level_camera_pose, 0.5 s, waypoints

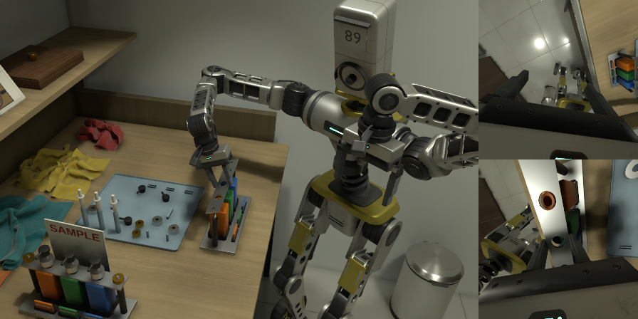R -24 811 1096, 34 94 -7, -92 35 18, 42. L 276 534 723, 0 100 0, -67 0 74, 110. Base. Camera 977, 2 55 83, 100 -4 0
R494703524534594493408535518042 L569633431500600500433500574110 B500500500

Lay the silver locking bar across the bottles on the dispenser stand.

R496704524533594494408533518033
